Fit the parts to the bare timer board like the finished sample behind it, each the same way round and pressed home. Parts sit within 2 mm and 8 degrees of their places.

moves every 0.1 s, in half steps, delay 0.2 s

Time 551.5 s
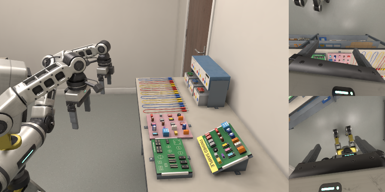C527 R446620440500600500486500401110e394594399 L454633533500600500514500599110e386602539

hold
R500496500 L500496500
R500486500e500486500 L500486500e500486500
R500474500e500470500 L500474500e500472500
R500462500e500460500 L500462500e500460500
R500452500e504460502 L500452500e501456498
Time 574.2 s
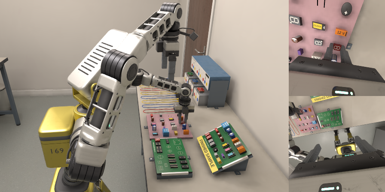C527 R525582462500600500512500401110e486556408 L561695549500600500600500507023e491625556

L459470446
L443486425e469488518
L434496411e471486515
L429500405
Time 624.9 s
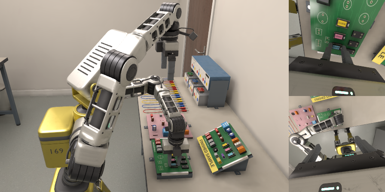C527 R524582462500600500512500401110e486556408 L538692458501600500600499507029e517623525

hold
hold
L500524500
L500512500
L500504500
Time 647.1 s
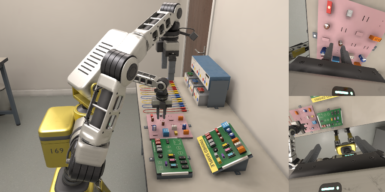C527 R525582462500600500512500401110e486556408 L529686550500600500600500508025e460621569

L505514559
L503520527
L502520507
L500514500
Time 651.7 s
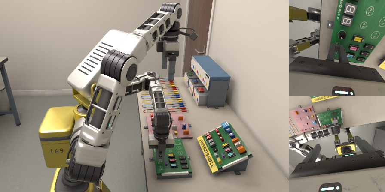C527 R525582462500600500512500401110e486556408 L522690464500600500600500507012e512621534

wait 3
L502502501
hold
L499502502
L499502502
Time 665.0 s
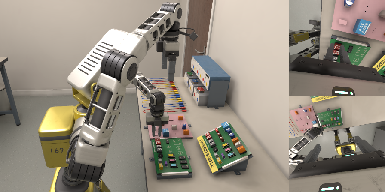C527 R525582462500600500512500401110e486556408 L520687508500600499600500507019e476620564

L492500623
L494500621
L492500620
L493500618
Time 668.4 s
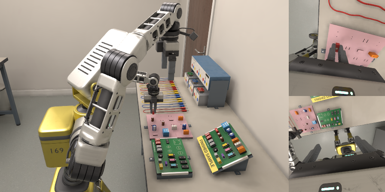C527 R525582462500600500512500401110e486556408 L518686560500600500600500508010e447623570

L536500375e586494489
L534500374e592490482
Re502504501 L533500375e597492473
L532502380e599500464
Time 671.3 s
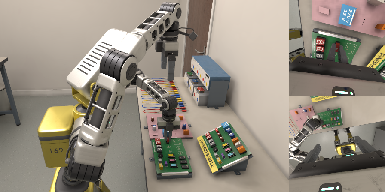C527 R524582461500600500512500401110e486556408 L534691502501600501600499508010e490624557

hold
hold
L499520502
L499510502
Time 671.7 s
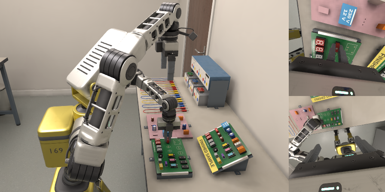C527 R524582461500600500512500401110e486556408 L534692502501600500600499508010e490625557

L499504502
L499498502
hold
hold
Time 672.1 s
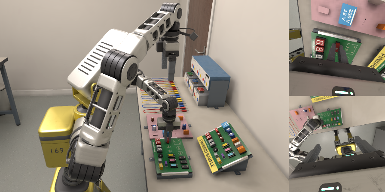C527 R525582461500600500512500401110e486556408 L534692502500600500600500507010e490625557

hold
L499498502500502500510
L499498502500502500507
L500498500
hold
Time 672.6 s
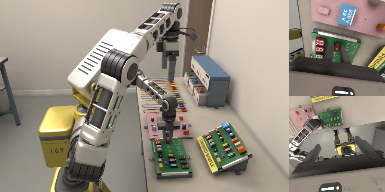C527 R525582462500600500512500401110e486556408 L534692502500600500600500507020e490625557

L500492500
L500478503
L497470513
L491474529
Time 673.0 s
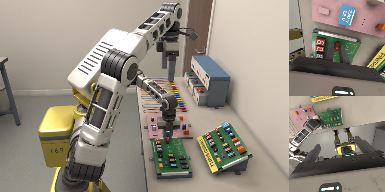C527 R525582462500600500512500401110e486556408 L534690502500600500600500507017e490624557

L482484555
L474494583
L468498602500498500503
L464500609
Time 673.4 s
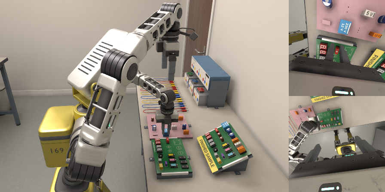C527 R525582461500600500512500401110e486556408 L532685511500600500600500507017e483622561

L464500609500500500503
L464502609
L466502608
L467500606
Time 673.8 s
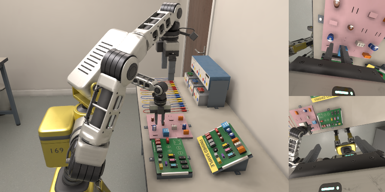C527 R525582462500600500512500401110e486556408 L524685534501600500600499507023e463623568

L471504589502500501500
L479510564
L489516538
L497520516
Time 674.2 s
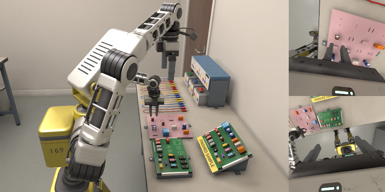C527 R525582462500600500512500401110e486556408 L518686554500600500600500507023e448623570

L500518503
L500512500
L500506500
hold
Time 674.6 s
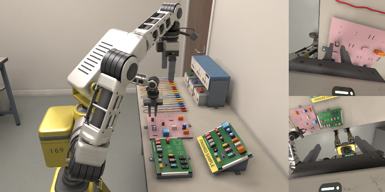C527 R525582462500600500512500401110e486556408 L517690558500600500600500507023e446623570

L501502498
hold
hold
hold
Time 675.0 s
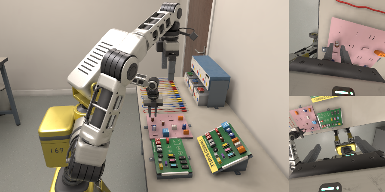C527 R525582462500600500512500401110e486556408 L517690558500600500600500507023e446623570

L500512500
L500524500
L500526500
L500522500500498500500
L500514500
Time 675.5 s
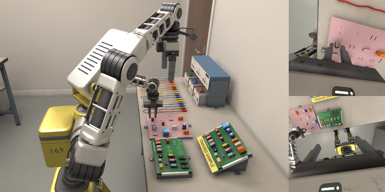C527 R525582462500600500512500401110e486556408 L517693558500600500600500507023e447624570

L500506500500500500476
hold
hold
hold
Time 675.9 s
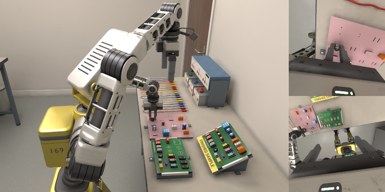C527 R525582462500600500512500401110e486556408 L517696558500600500600500508014e448624570

L499498502
L499486502
L500470500
L501452498
L502440494
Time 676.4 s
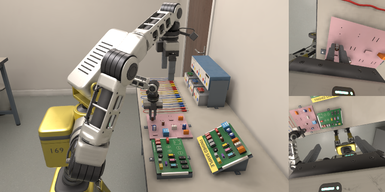C527 R525582462500600500512500401110e486556408 L517694558500600500600500508014e447624570

L505450475
L513468454
L524486423
Re500502500 L531496400e561492497
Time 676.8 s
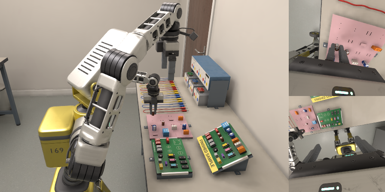C527 R525582462500600500512500401110e486556408 L518683554500600500600500508014e447623570

L531500387
L534498384
L532502383
L532502383
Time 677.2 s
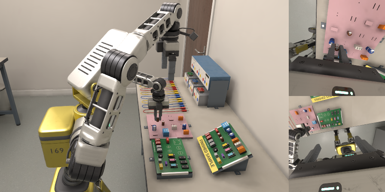C527 R525582462500600500512500401110e486556408 L524682533500600501600500508014e459622569

L532500383e600494460
L532500385e600492451
L529502398e585494449
Re500502500 L523506417
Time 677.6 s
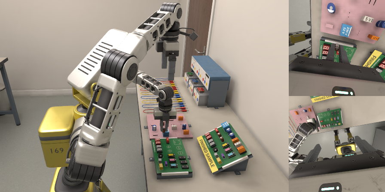C527 R525582462500600500512500401110e486556408 L531682508500600501600500508014e480621562

L515516449
L507526477
L502530494
L501524498
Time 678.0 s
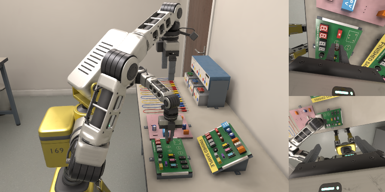C527 R525582461500600500512500401110e486556408 L535685493500600501600500508014e496620553

L500518500
L500510500
hold
hold
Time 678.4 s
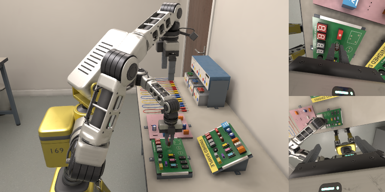C527 R525582462500600500512500401110e486556408 L535690492500600500600500508014e497623552

hold
L499502502
hold
L500502500
L500502500
L500504500
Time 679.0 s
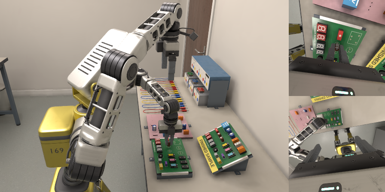C527 R525582462500600500512500401110e486556408 L535690492500600500600500508014e497623552

hold
L500502500
L500504500
L500510500
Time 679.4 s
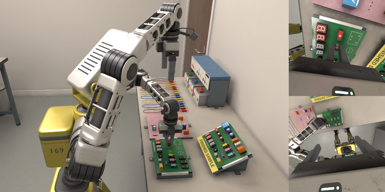C527 R525582462500600500512500401110e486556408 L535691492500600500600500508014e497623552

L500516500
L500520500
L499522502
L499522502
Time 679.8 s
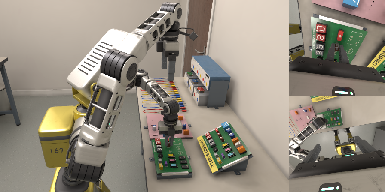C527 R524582462500600500512500401110e486556408 L535692492500600500600500508014e497624552

L499526502
hold
L499524502
L499516502
L499508502
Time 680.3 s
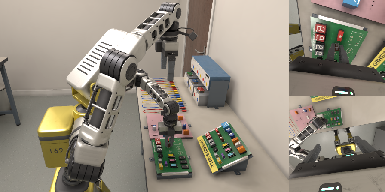C527 R524582461500600500512500401110e486556408 L535692492500600500600500508014e497624552

L499504502
L500500500
L500498500
hold
hold
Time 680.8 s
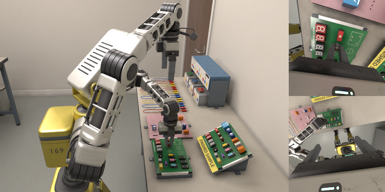C527 R525582461500600500512500401110e486556408 L535692492500600500600500508014e497624552

L499498502500500500510
L499498502500500500507
hold
hold
L501492498
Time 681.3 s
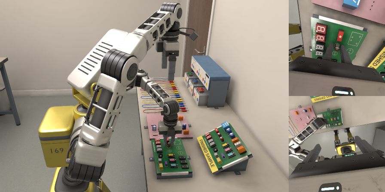C527 R525582462500600500512500401110e486556408 L535692492500600500600500508021e497624552

L501476498
L501468508
L499474523
L497486547
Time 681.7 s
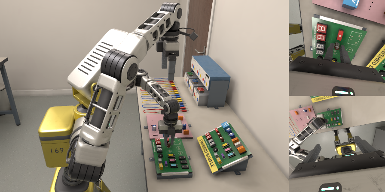C527 R525582462500600500512500401110e486556408 L535689492500600500600500508021e497623552

L496494578
L495498601500500500503
L493500613
L493500615
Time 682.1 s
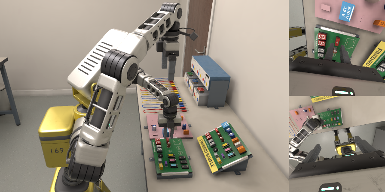C527 R525582461500600500512500401110e486556408 L535686502500600500600500508021e489622558

L493500618
L493502615e438498523
L493502607e446496517
L495504585e461500511
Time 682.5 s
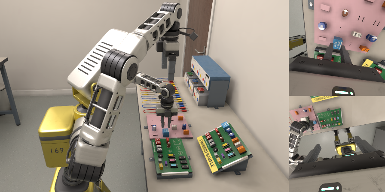C527 R525582462500600500512500401110e486556408 L533685527500600500600500508024e473623566

L497508558e479502506
L500514531e490502502
L501518511e497504500
L499518502e503504500
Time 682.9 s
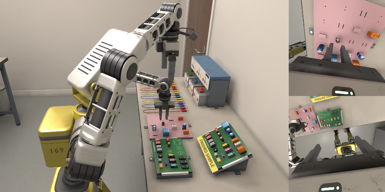C527 R525582462500600500512500401110e486556408 L532687545500600500600500508024e464622568

L500514500e503500500
hold
L501502498
hold
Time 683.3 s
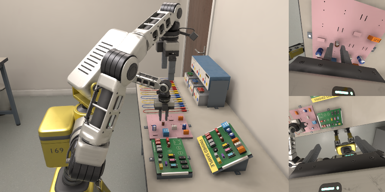C527 R525582462500600500512500401110e486556408 L532690547500600500600500508024e464623568

hold
hold
L500514500
L500526500
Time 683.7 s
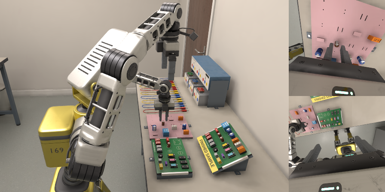C527 R525582462500600500512500401110e486556408 L532690547500600500600500508024e464623568

L499528502
L500522500
L500514500
L500506500500498500476
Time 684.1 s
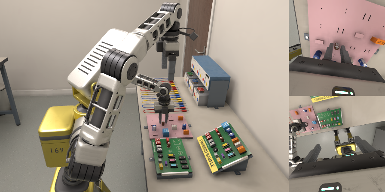C527 R525582462500600500512500401110e486556408 L532695547500600500600500508024e465624568

hold
hold
hold
L500496500
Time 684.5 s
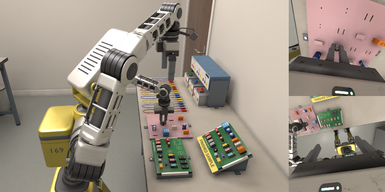C527 R525582462500600500512500401110e486556408 L532696547500600500600500509014e465624568

L500482500
L501466498
L500450497
L499442492
L502452467
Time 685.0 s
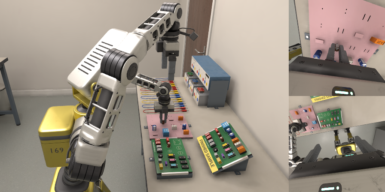C527 R525582462500600500512500401110e486556408 L532693547500600500600500509014e465624568

L504472440
L506488407500502500500
L508496383e559492480
L509500373e572488475
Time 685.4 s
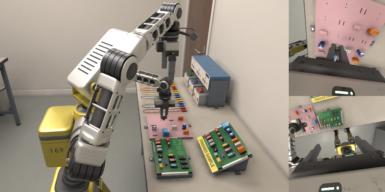C527 R525582462500600500512500401110e486556408 L532683540500600500600500509014e466622568

L509500370
L507500372
L507500372
L507502382
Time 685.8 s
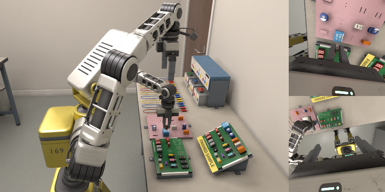C527 R525582462500600500512500401110e486556408 L534682514500600501600500508014e481620562

L506504397
L505514433
L503526466e523508480
L500530487e509508492
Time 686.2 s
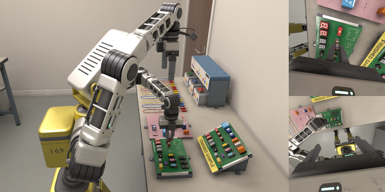C527 R525582461500600500512500401110e486556408 L535683489500600501600500508014e499621550

L500526497e503508497
L500520500
L500512500
L500506500
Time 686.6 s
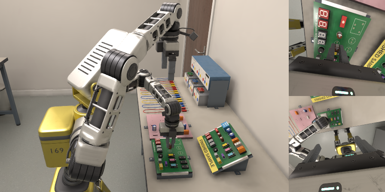C527 R525582462500600500512500401110e486556408 L536688484500600500600500508014e502623547

hold
hold
hold
L500500503
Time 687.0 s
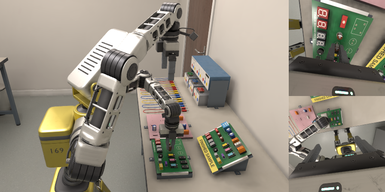C527 R525582462500600500512500401110e486556408 L536690484500600500600500508014e502624547

L500502503
L500502503
hold
L500502500
L500504500
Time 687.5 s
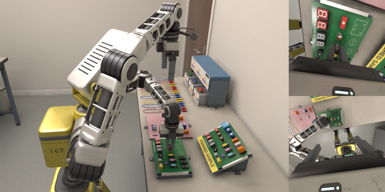C527 R525582462500600500512500401110e486556408 L536690484500600500600500508014e502624547

hold
L500504500
L500510500
L500516500
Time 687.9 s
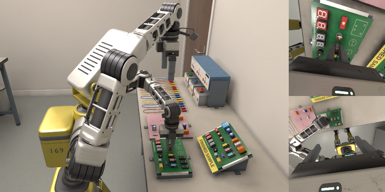C527 R525582462500600500512500401110e486556408 L536691485500600500600500508014e502624547

L500522500
L500524503
L500522503
L500524503
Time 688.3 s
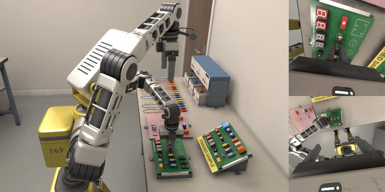C527 R524582461500600500512500401110e486556408 L536692484500600500600500508014e502625547

hold
hold
L499516502
L499508502
L499502502
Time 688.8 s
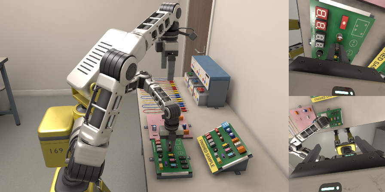C527 R524582461500600500512500401110e486556408 L536692484500600500600500508014e502625547

L500498503
hold
L502496501500498500500
hold
hold
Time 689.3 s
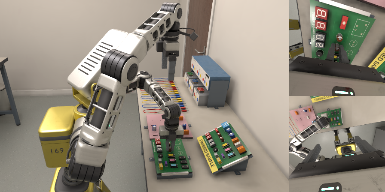C527 R525582461500600500512500401110e486556408 L536692484500600500600500508014e502625547

L499496502500500500510
L499496502500500500507
L500496500
L500484500
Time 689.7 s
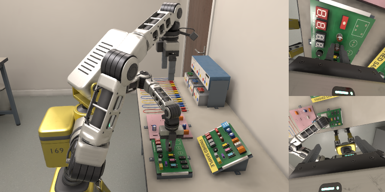C527 R525582462500600500512500401110e486556408 L536692484500600500600500509024e502625547

L502468501
L508462515
L517468533
L530480560
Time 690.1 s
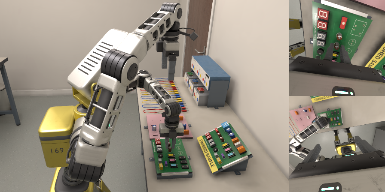C527 R525582462500600500512500401110e486556408 L536688485500600500600500509021e501623548

L541492585500502500504e468492528
L549498600e465490528
L552500605501500498504
L552500605
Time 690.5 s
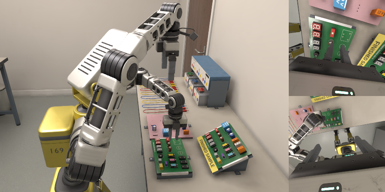C527 R525582462500600500512500401110e486556408 L542683497500600500600500508025e496621552

L552500605
L550502604
L547502599
L537506577
